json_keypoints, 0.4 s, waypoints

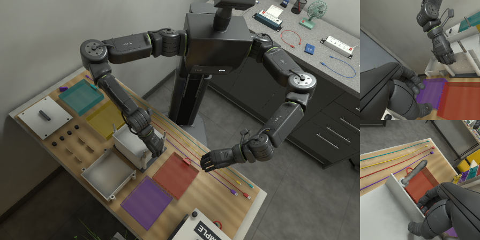R 452 -286 138, -9 -19 -98, 54 81 -20, 24, tips 13 21 104, 17 58 105, 3 57 105, -10 59 102, -23 60 92. L 571 -89 261, 0 -23 -97, -3 97 -23, 26, tips 13 -20 104, 17 -59 105, 3 -58 105, -10 -59 102, -23 -60 92. Base. Camera 821 -325 1010, -49 17 -85, 10 99 14
{"right": {"points": [462.6, -264.0, 255.2, 440.2, -304.3, 142.3, 464.1, -268.6, 133.3], "thumb": [12.9, 21.4, 104.4], "index": [17.5, 58.2, 105.0], "middle": [3.1, 57.5, 104.8], "ring": [-10.2, 58.5, 102.2], "little": [-23.1, 59.7, 91.8]}, "left": {"points": [571.5, -61.2, 377.5, 570.5, -66.9, 255.5, 571.9, -111.3, 266.2], "thumb": [12.6, -20.2, 104.1], "index": [17.4, -58.8, 105.3], "middle": [3.1, -58.2, 105.2], "ring": [-10.2, -59.3, 102.2], "little": [-23.0, -60.5, 91.8]}, "base": [0.0, 0.0, 0.000]}

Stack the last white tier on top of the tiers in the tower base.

{"right": {"points": [469.0, -269.9, 335.7, 445.8, -310.6, 222.8, 471.0, -273.7, 213.6], "thumb": [13.0, 20.3, 104.3], "index": [17.4, 59.1, 105.0], "middle": [3.2, 58.2, 104.8], "ring": [-10.2, 59.3, 102.1], "little": [-23.1, 60.5, 91.8]}, "left": {"points": [571.4, -61.1, 377.7, 570.3, -66.7, 255.6, 571.8, -111.4, 266.3], "thumb": [12.7, -19.9, 104.1], "index": [17.4, -58.9, 105.3], "middle": [3.1, -58.3, 105.2], "ring": [-10.2, -59.3, 102.1], "little": [-23.0, -60.6, 91.8]}, "base": [0.1, -0.1, 0.000]}
